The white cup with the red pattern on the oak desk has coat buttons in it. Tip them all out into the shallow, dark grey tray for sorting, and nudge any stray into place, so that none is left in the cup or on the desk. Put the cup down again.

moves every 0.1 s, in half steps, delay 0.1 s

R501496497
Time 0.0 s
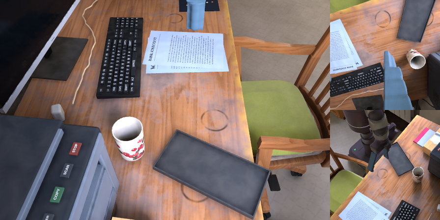C551 R512592378500600500484500401116e557511342

R494508489502500504500
R486526474503502510500
R477540458504504516500
R470548448505504522500
R466556441506504524500
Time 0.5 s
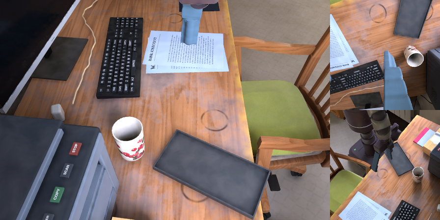C551 R507600372492600502482501402116e559507338

R467556438506504524500
R468558436504504525500
R465558435505504527500e519516476
R466562432505504527500e512524475
R462560430506504528500
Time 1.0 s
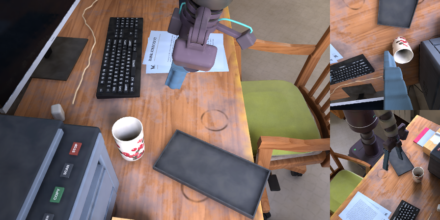C551 R497618356471595509478502402116e564508330

R465560435506504528500
R463562436505504531500
R462562438505504534500
R462560441505504534500
R462554450506506536500
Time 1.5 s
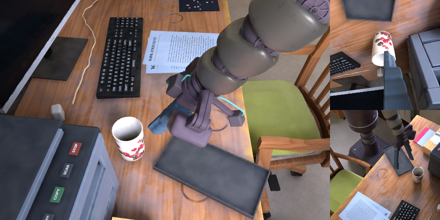C551 R486636339448584517473503404116e558518317

R462548464507506535500
R470540478506504533500e474582473
R475522491506504528500e486566494
R486510499504502520500e490548499
R496504500e494526501
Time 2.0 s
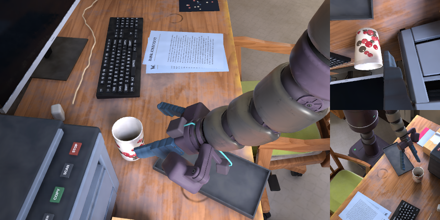C551 R477647332429567524468501405116e551537307

Re499508503
hold
R502498499
hold
hold
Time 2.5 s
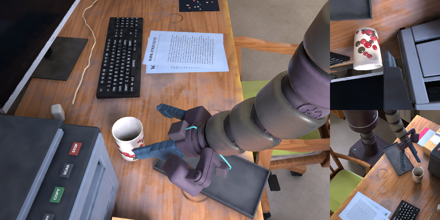C551 R477648332427564524469500405116e550541307

R502494499
hold
hold
hold
R487512505503500505500
R471528509503500510500
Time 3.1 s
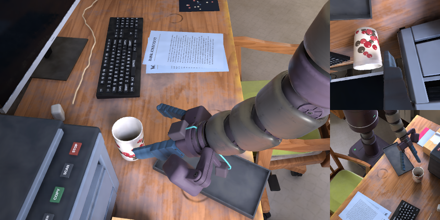C551 R476647332427564524469500405116e550540307

R457540514504500516500
R453540518506500520500
R455536517507500521500
R461530516507500521500
R471520518506500515500
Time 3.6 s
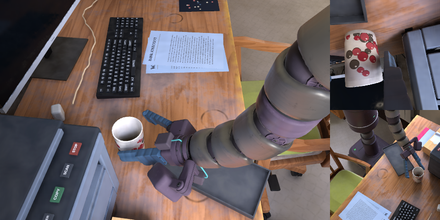C551 R464659337419552527469500405116e544560309

R483512518502500508460
R495508512501500502460
R501502506501500502460
R500498500501500502460
R501498497500500500460
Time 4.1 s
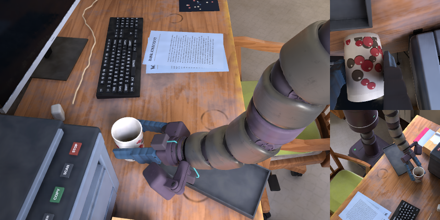C551 R461662341416547528468500405078e542569312

R501498497500500500490
R501498497500500500490
R501498497500500500490
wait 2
R504480498
R508462498
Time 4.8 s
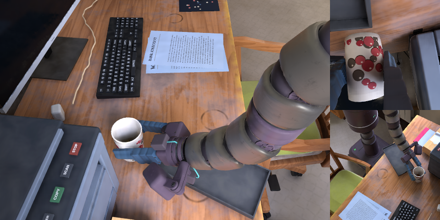C551 R460662341416547528468500405077e542569312

R522444502500504500500
R539438504500510500500
R558440507500516500500
R580454509502524499500
R590468511499528498500
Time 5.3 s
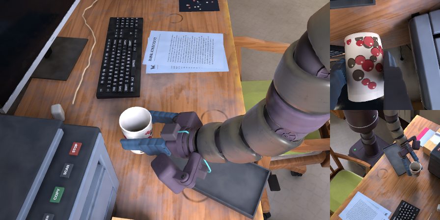C551 R470650341419548533462499407077e547555309

R594488511493530492500
R581494511487530493500
R563502507482530496500
R548504504477528499500
R538502502476526502500
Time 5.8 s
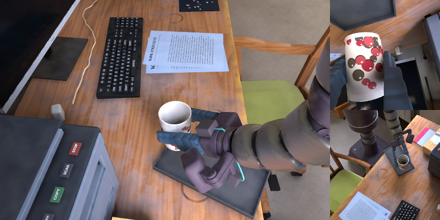C551 R492647343432555548439493421077e553545304

R530502500476524506500
R525502500475524509500
R521502500474522512500
R514500501477520512500
R510500501479520511500
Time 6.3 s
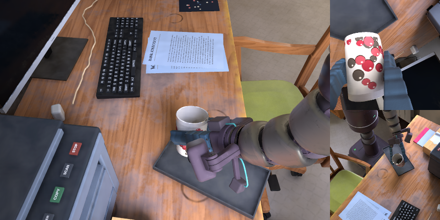C551 R499649343439563549424472442077e557542311

R507498501483518511500e527512542
hold
R504496498497500504500
hold
hold
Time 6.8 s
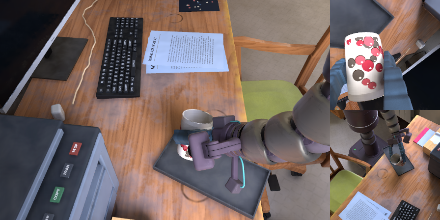C551 R501649344440564548420459455077e563543319

hold
hold
R501494497
hold
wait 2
R502496499484520513500
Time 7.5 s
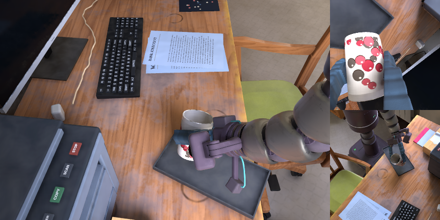C551 R501649344440564548421459455077e563543319

R502496499465540528500
R504494498453552539500
R504494498445558546500
R502494499442562549500
R500494500444562548500
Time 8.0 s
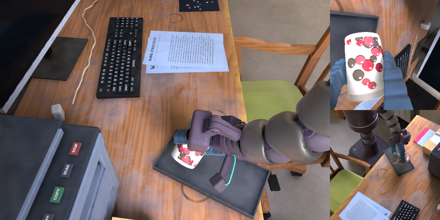C551 R501649343441565548428431505077e573550327

R502496499446560547500
R504498498449556544500
R502498499455548535500
R503498501465538528500e461468487
R511502503480528527500e448480480
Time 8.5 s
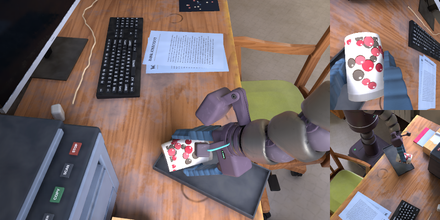C551 R501649344440564548481430569077e578555330

R519510506491520525500
R518512508495516525500
R517512507496512522500e494544501
R513506502498508522500
R515504503501508518500
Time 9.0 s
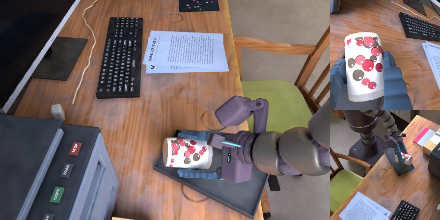C551 R504652345434554553511438578077e574561329

R514502504500508516500
R511496503500506516500
R512498501501504515500
R513498500501504515500
R511494499500504516500
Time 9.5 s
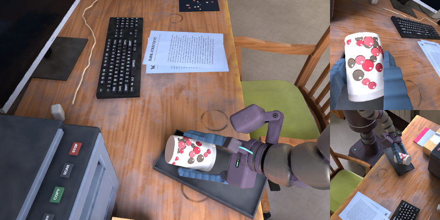C551 R508653346430543557526441577077e575571331

R511492499500504516500
R511494499501504515500
R509494500501504515500e496530493
R504492498500504516500e494530489
R502492499501504518500e503536494
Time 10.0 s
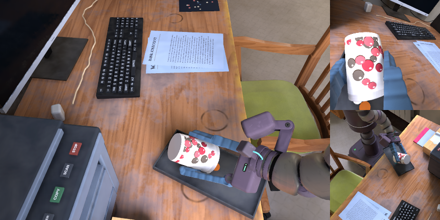C551 R510653346426532559537446575077e576580330

R500494500500504516500
R497494499497504515500
R496490500490504515500
R496486500485504515500
R497476499
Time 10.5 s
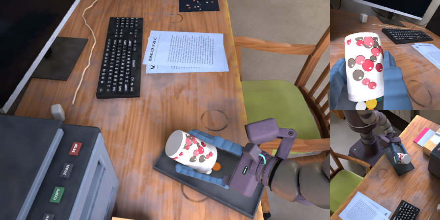C551 R509652347424523561548455575077e577587329

R496470497500500500500e487470498
R494472494503496494500e445442470
R493476495508496489500
R493474499510498485500
R490470499512498480500
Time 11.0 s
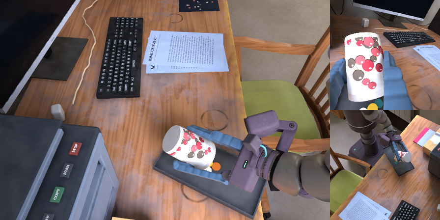C551 R507646346424525560545455577077e571577326

R487470498517492473500
R492482498529486469500
R497490499541482467500
R501498497552478458500
R504498498562474451500
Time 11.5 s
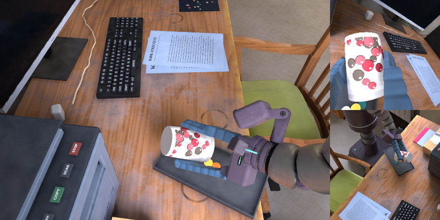C551 R505641346426531559523428566077e566564321

R504496498565474447500
R504496498566474446500
R504496498566474449500
R504496498560476452500
R502496499551480459500
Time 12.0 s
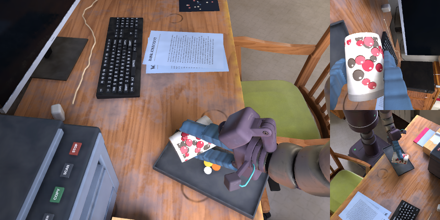C551 R505641346425531559468406509077e556560304

R504496498541484467500
R504496498524492480500
hold
hold
R502498499500500500500
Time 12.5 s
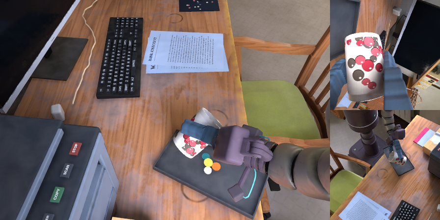C551 R505641346426531560447418477077e553560294

hold
R497496499504496498500
R490496499510492493500
R483496498515486490500
R479496495516484487500
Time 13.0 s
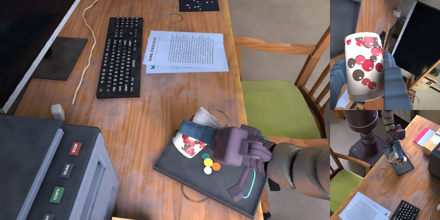C551 R504641346425531559446421472077e552561293

R474496494518482483500
R467496493520480482500
R463496495521480484500
R463496495523480483500
R462498493522478481500
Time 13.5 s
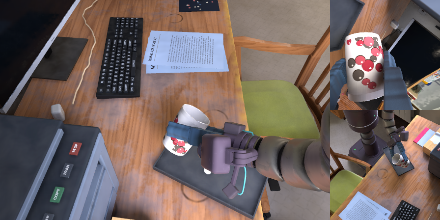C551 R495641344420532551442436449077e551561289

R460498494520478482500
R459498495520480482500
R456498494522480481500
R456502494522478481500
R456504494520478482500
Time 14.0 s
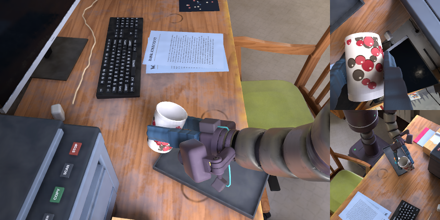C551 R482642343416536542446459426077e550560287

R455506492522478481500
R455508492522478481500
R453512493520478482500
R458518493520478482500
R463528495520478482500
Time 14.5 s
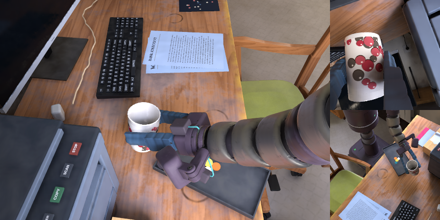C551 R469646341416542534457484411077e550561292

R468534495516480487500
R478540498511486492500
R488540499
R498538501
R498524501
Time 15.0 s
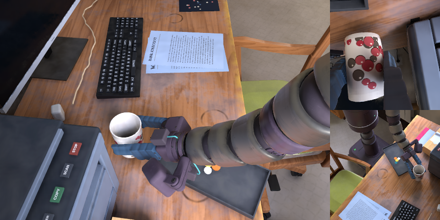C551 R461658340416547528468500405077e548568303

R500514500
hold
hold
R502498499502500499538
R503496496
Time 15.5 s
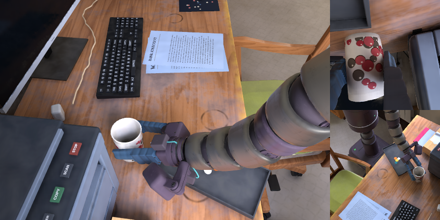C551 R460662341416547528468500405077e547571306

R504494491500500500500
R509490484
R521484480
R534476479
R550464482500502496500e509464441
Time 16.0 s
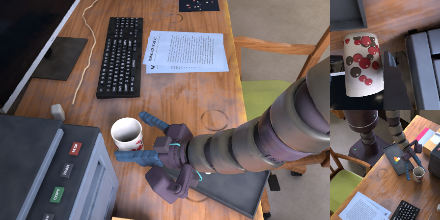C551 R463660337416547527469500405116e548570301

R561454478499502489500e505440434
R566446476494502480500e506408444
R566436478491502471500
R557436483492504468500
R545446487493504470500
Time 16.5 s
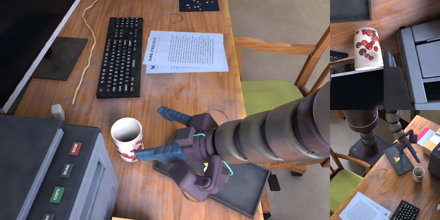C551 R479648331423559524470499405116e552549287

R533456489493502474500
R524464494494500480500
R512480498498500488500
hold
hold
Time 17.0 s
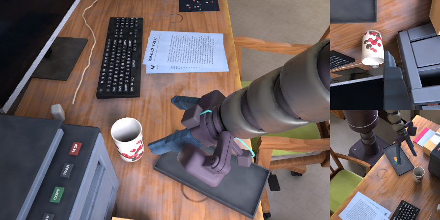C551 R487638329436574521469500405116e555528291

hold
R502494499
hold
hold
R503496501
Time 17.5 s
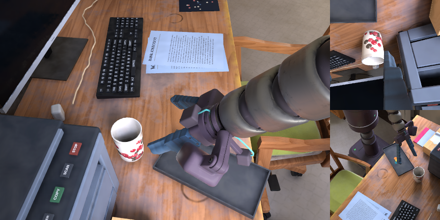C551 R487637329437574521469501405116e555527291

hold
hold
hold
hold
hold
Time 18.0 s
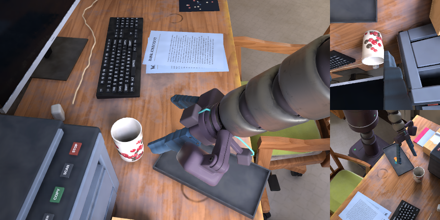C551 R487637329437574521469501405116e556527291

hold
hold
hold
hold
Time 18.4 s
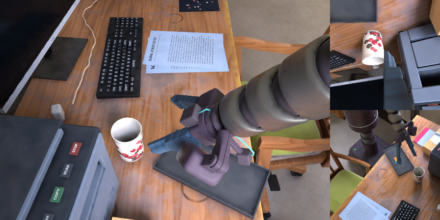C551 R487637329437574521469501405116e556527291

hold
hold
R502496499
done
